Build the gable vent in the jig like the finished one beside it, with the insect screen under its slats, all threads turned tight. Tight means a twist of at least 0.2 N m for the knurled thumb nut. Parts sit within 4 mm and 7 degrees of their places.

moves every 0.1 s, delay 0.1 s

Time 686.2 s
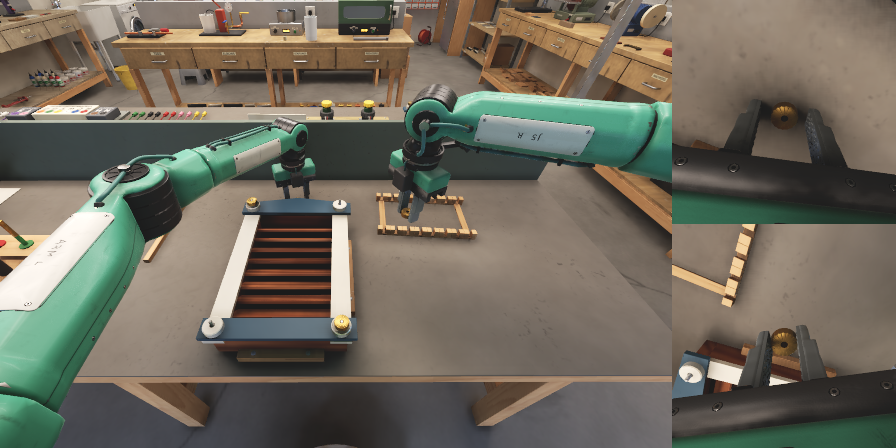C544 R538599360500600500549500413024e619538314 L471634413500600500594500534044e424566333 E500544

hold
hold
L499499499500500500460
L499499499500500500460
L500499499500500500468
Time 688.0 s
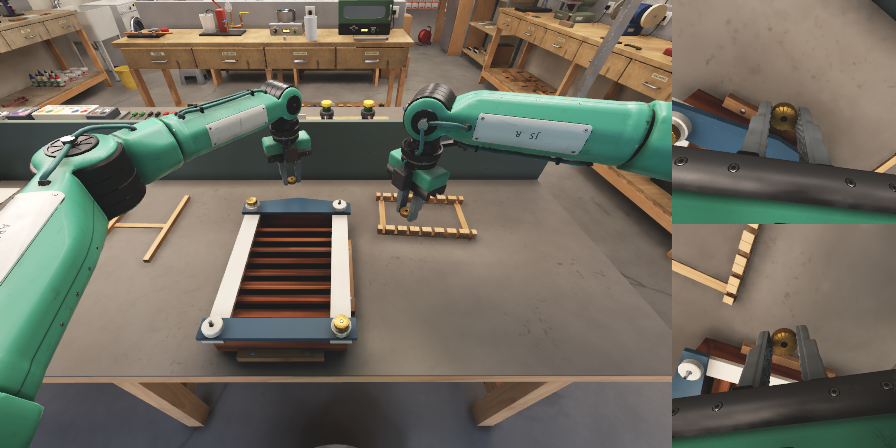C544 R535599362500600500560500420024e614538318 L468606403499600501592500540025e406550329 E500544

R469501523501467500500 L482484444499487499500e455492482
R471500523501467500500 L483494440498486500500e455496478
R472500522500467500500 L483498435498485500500e456499476
R472500522500468500500 L482500432499485500500e456501473
R472500522500467500500 L480500432499485500500e458501471
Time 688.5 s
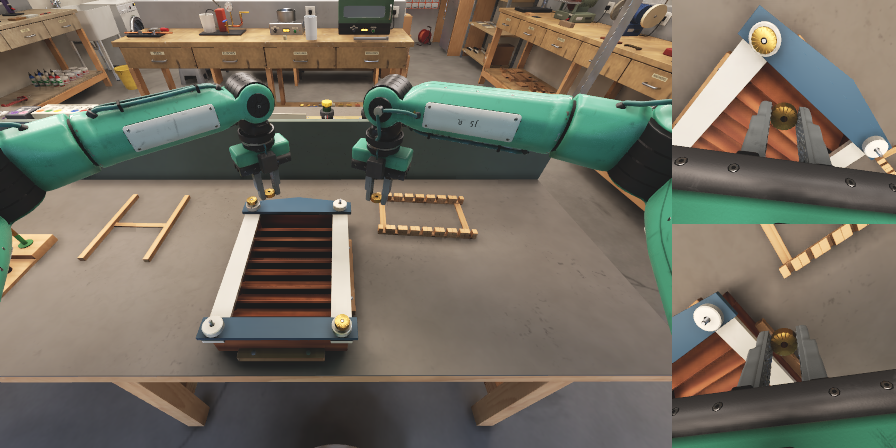C544 R522599374500600499593500462024e601540325 L460600376500600501581500558025e386548319 E500544

R472500522501467500500 L480500432498485500500e462503471
R472500523501467500500 L481500432498485499500e466501470
R472501523501467500500 L482500433499485500500
R474501521501468499500 L482500434499486500500
R480505515501473499500 L482500433499486500500
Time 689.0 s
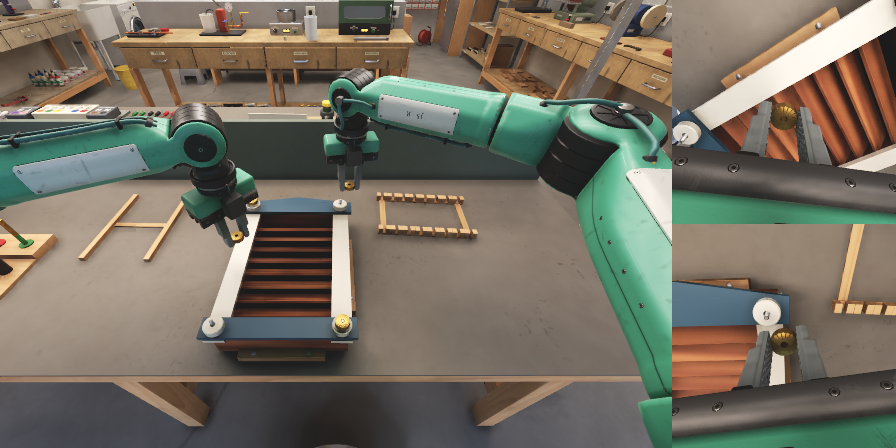C544 R505600388500600499596500526024e578544332 L449600339500600501561499579025e363548300 E500544

R487510508500480500500 L483501432499486500500
R495510501500489500500 L488506440499487500500
R501506497 L495510452498490500500e488502481
L501510472e496501493
R503500498500500501500 L505506488499498500500e500501501
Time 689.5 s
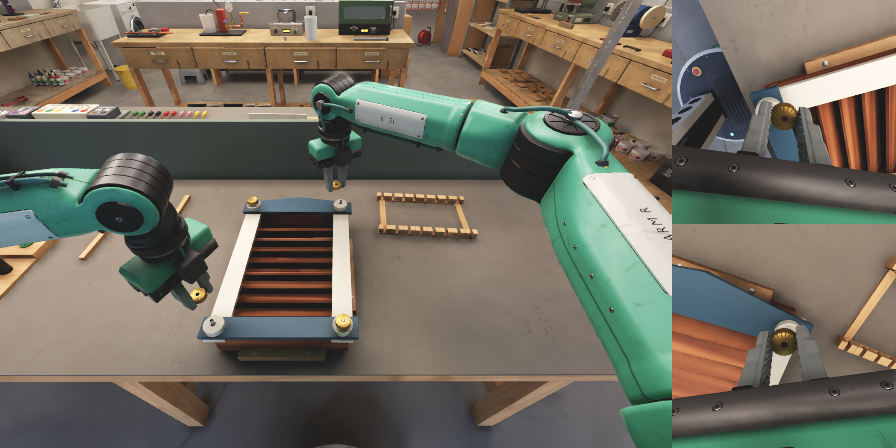C544 R501604391501600500587500549024e574546333 L443602312500600501544499590025e354549288 E500544

L504503497e501504503
L502500498e502501502
L501499498e501501501
hold
hold
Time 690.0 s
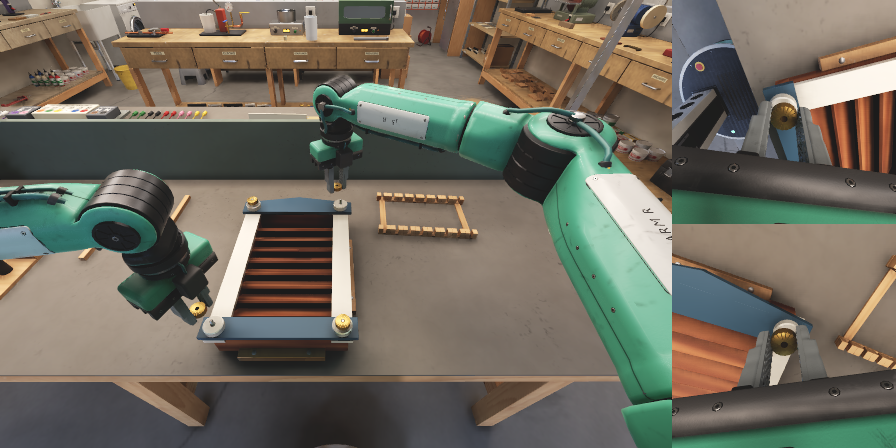C544 R501604390500600500587500549024e574546333 L444604309500600500542500591025e354550288 E500544

hold
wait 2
R502499499 L502499499
R503499498
L502499500
hold
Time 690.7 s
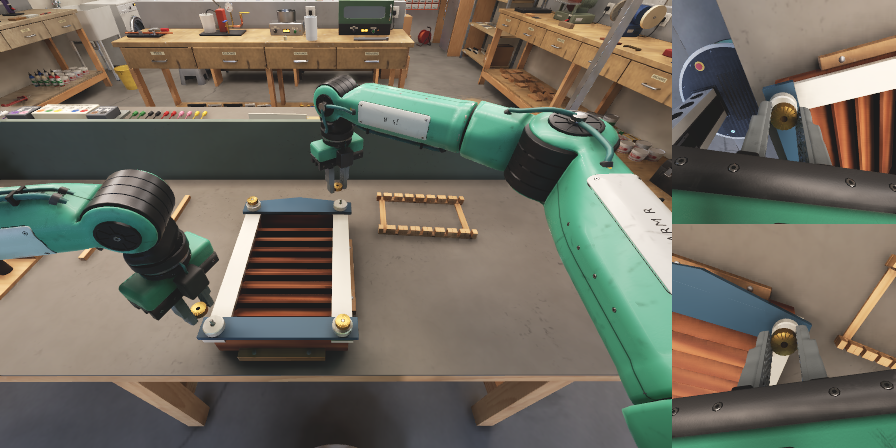C544 R501604390500600500587500549024e575546333 L444604309500600500542500591025e354550288 E500544

R501499499
hold
R502501496 L504503497
R505503491 L509508495
R507505489 L510510495
R506506492 L507507497
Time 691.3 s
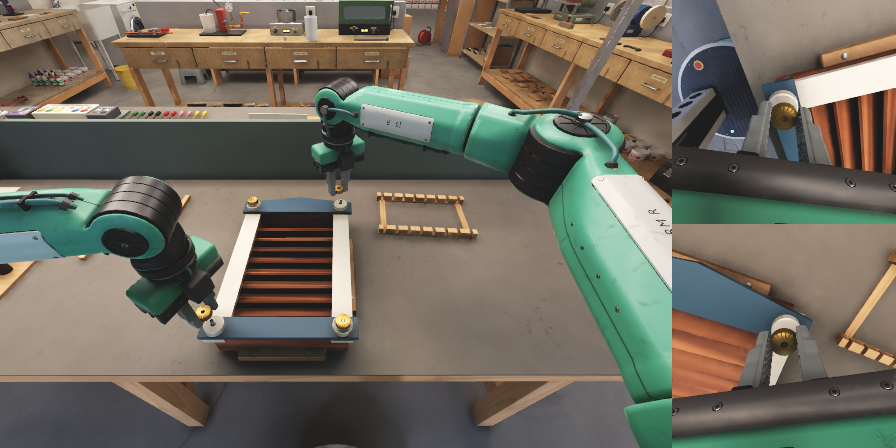C544 R502605388500600500587500549024e576547333 L446606308500600500542500591025e355550290 E500544

R503506495 L502505498
R501504497 L500504499
R501503498 L500505499
R501504499 L500507499
R501506500 L500507499
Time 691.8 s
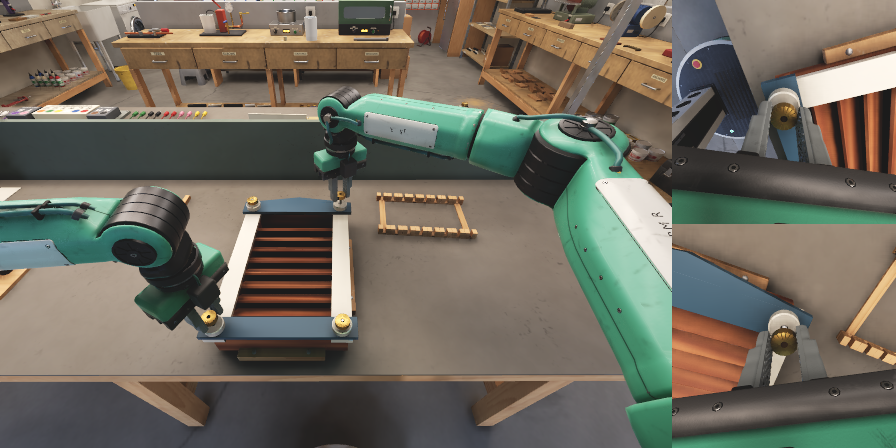C544 R503608387500600500587500549024e578548333 L447609308500600500542500591025e356552291 E500544

R501506500
R501504499
hold
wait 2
R500501499 L500502499
R500503499501504500500 L500504499500504500500
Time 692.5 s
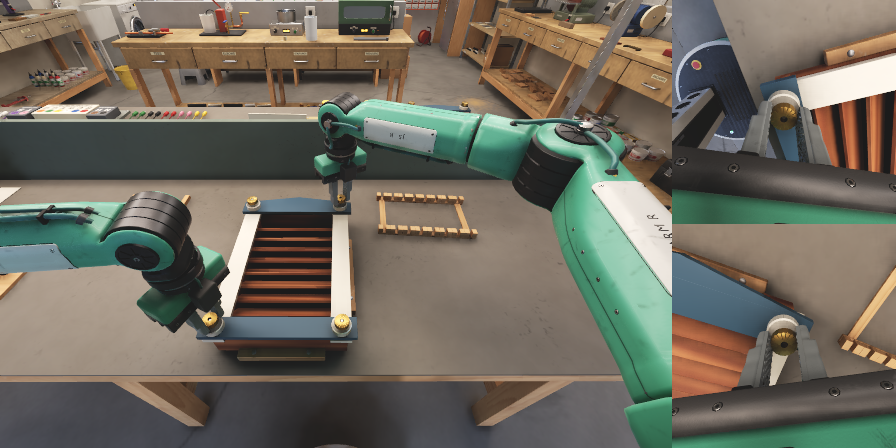C544 R503611387500600500587500549024e579550333 L447610308500600500542500591025e356553291 E500544

R501503499501524500500 L500505499500524500500
R501501499500545500500 L501505499500545500500e501502502
R501501499500557500500 L501505499500557500500e501501502
R501501499501560501500e498496500 L501505499500560500500e500501502
R501501499501560501500 L501505499500560500500e502503502
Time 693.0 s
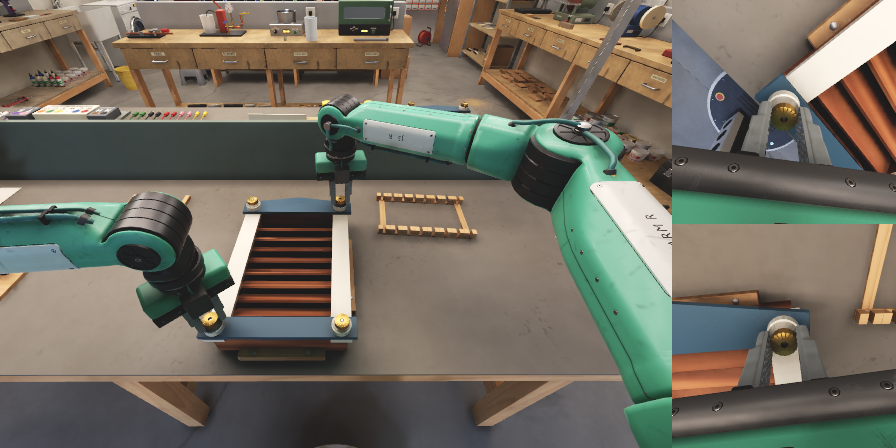C544 R503612387500600500600500498024e578550333 L447611308500600500582500557025e356553292 E500544

R501501499501560501500 L501505499500559500500e502503502
R501501499500560501500 L500505499500560500500e499503500
R500501499501560501500 L500505499500560500500e499503500
R500501499501560501500 L500505499500560500500e501504501
R500501499501560501500 L500505499500559500500e501504501
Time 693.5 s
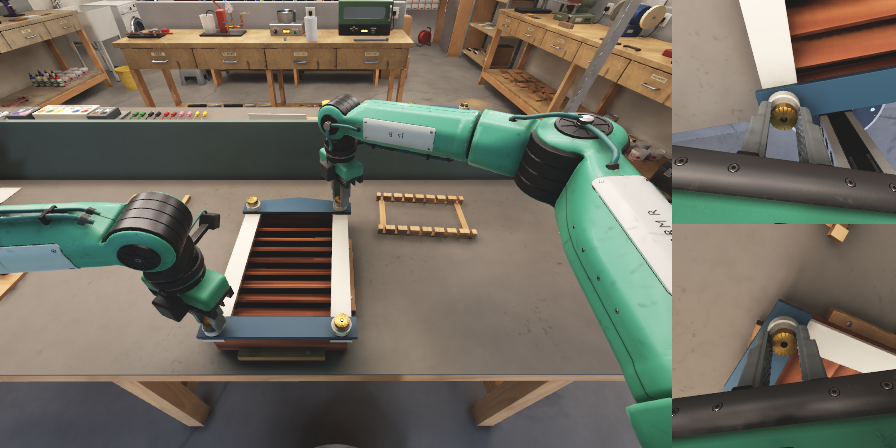C544 R503612387501600500546499411024e578547333 L447611308500600501590500455025e356553292 E500544

R500501500501559501500 L500505499500559500500e502501501
R500501500502559501500 L500505499500560500500
R500501500502559501500 L500505499500560500500
R500501500502556501500 L500505499500555500500
R500501500501536501500 L500505499500536500500
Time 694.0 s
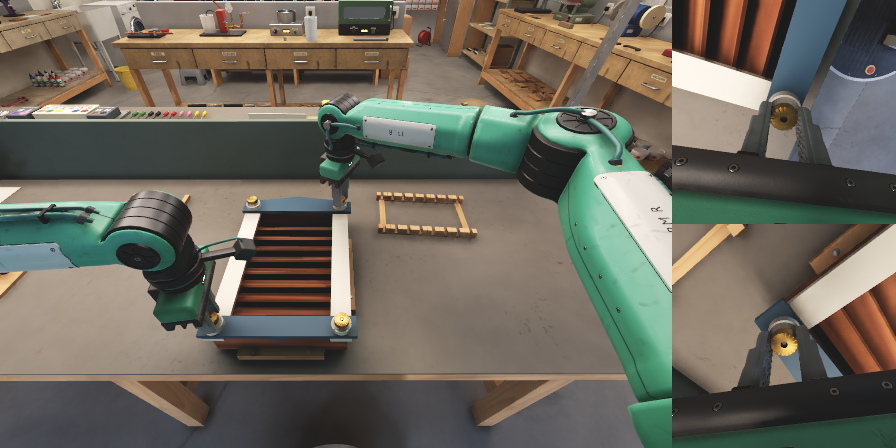C544 R503611387500600500444500417024e577545333 L447610308500600501504501400025e356553292 E500544

R501501500501514500500e499498500
hold
hold
R500501500501523500500 L500505499499524500500
R500501500501547501500 L500505499499548500500e501500501
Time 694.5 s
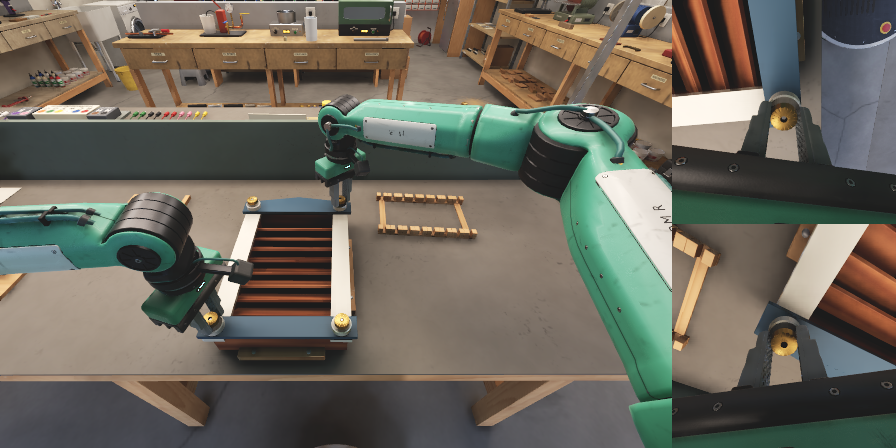C544 R503612387500600500420500440024e578544333 L447611308500600501473501404025e356553292 E500544

R500501500501558501500 L500505499500559500500e501501501
R500501500501559501500 L500505499500559500500e501502501
R500501500501560501500e496493500 L500505499500559500500e500502500
R501501501501559501500 L500505499500559500500e499503500
R501501501501560501500 L500505499500560499500e500502499
